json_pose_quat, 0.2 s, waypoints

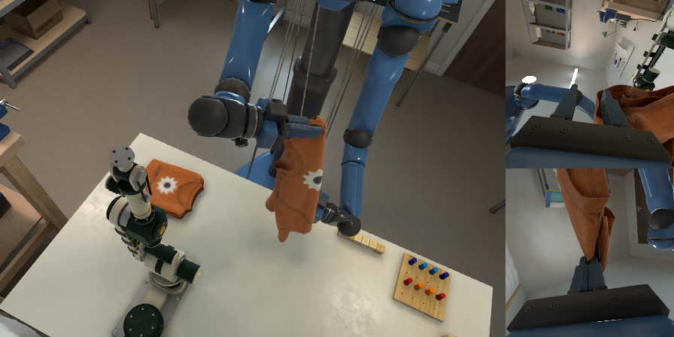R 576 81 1517, -44 87 -21, -89 -45 0, 6. L 485 79 1092, -3 -97 24, 100 -3 0, 45. Base. Camera 1089 83 2103, -53 -12 -84, -36 93 9
{"right": {"position": [0.576, 0.081, 1.517], "rotation": [0.332, -0.662, 0.406, 0.536], "gripper": 0.006}, "left": {"position": [0.485, 0.079, 1.092], "rotation": [0.550, 0.441, 0.428, -0.565], "gripper": 0.045}, "base": [0.000, 0.000, 0.000]}

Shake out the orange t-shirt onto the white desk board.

{"right": {"position": [0.577, 0.081, 1.517], "gripper": 0.000}, "left": {"position": [0.490, 0.075, 1.093], "gripper": 0.048}}
